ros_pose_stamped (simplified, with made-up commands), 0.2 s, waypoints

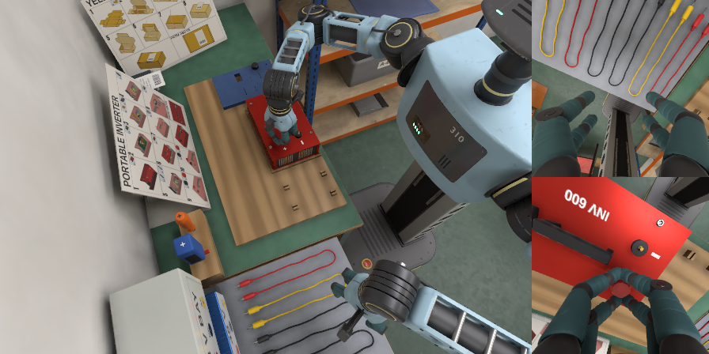R 396 -248 105, 0 0 -100, -46 89 0, 0, tips 19 -3 131, 19 5 130, -19 5 130, -19 -1 130. L 420 242 183, 0 0 -100, 43 -90 0, 66, tips 18 41 131, 19 -41 131, -19 -41 131, -19 41 131. Base. Camera 578 235 896, -10 -43 -90, -93 36 -6
right_pose: {position: {x: 0.3957, y: -0.2482, z: 0.1055}, orientation: {x: -0.236, y: 0.972, z: 0.000, w: 0.001}}
right_gripper: {position: 0.0000}
right_thumb: {thumb_x: 0.0195, thumb_y: -0.0034, thumb_z: 0.1309}
right_index: {index_x: 0.0186, index_y: 0.0046, index_z: 0.1305}
right_middle: {middle_x: -0.0186, middle_y: 0.0049, middle_z: 0.1298}
right_ring: {ring_x: -0.0186, ring_y: -0.0008, ring_z: 0.1297}
left_pose: {position: {x: 0.4196, y: 0.2421, z: 0.1828}, orientation: {x: 0.976, y: 0.218, z: -0.001, w: 0.001}}
left_gripper: {position: 0.0659}
left_thumb: {thumb_x: 0.0183, thumb_y: 0.0411, thumb_z: 0.1306}
left_index: {index_x: 0.0186, index_y: -0.0410, index_z: 0.1309}
left_middle: {middle_x: -0.0186, middle_y: -0.0410, middle_z: 0.1309}
left_ring: {ring_x: -0.0186, ring_y: 0.0406, ring_z: 0.1311}
base: {forward: 0.0000, left: 0.0000, turn_left: 0.000}

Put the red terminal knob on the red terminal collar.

right_pose: {position: {x: 0.3954, y: -0.2482, z: 0.1060}, orientation: {x: 0.067, y: 0.998, z: 0.000, w: 0.001}}
right_thumb: {thumb_x: 0.0185, thumb_y: 0.0076, thumb_z: 0.1255}
right_index: {index_x: 0.0186, index_y: -0.0098, index_z: 0.1231}
right_middle: {middle_x: -0.0186, middle_y: -0.0082, middle_z: 0.1228}
right_ring: {ring_x: -0.0186, ring_y: 0.0118, ring_z: 0.1225}
left_pose: {position: {x: 0.4194, y: 0.2421, z: 0.1829}, orientation: {x: 0.976, y: 0.218, z: -0.001, w: 0.001}}
left_gripper: {position: 0.0663}
left_thumb: {thumb_x: 0.0183, thumb_y: 0.0421, thumb_z: 0.1306}
left_index: {index_x: 0.0186, index_y: -0.0413, index_z: 0.1309}
left_middle: {middle_x: -0.0186, middle_y: -0.0413, middle_z: 0.1309}
left_ring: {ring_x: -0.0186, ring_y: 0.0409, ring_z: 0.1311}
